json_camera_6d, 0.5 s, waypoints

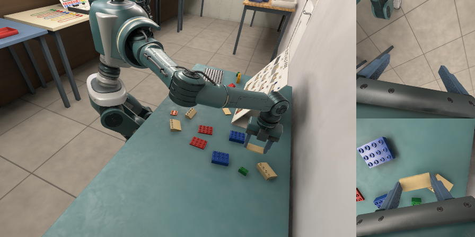R 299 110 767, -5 76 65, 92 29 -27, 63. L -217 -582 1371, -5 75 66, -43 -61 66, 110. Base. Camera 632, 5 -75 -66
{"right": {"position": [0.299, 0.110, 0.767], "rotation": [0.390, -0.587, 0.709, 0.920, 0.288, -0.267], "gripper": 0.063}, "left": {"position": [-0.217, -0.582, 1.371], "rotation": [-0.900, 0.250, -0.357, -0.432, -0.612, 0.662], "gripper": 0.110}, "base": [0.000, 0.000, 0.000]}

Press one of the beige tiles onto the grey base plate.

{"right": {"position": [0.229, 0.040, 0.828], "rotation": [0.405, -0.581, 0.706, 0.913, 0.298, -0.278], "gripper": 0.053}, "left": {"position": [-0.217, -0.583, 1.371], "rotation": [-0.900, 0.250, -0.357, -0.432, -0.612, 0.662], "gripper": 0.110}, "base": [0.000, 0.000, 0.000]}
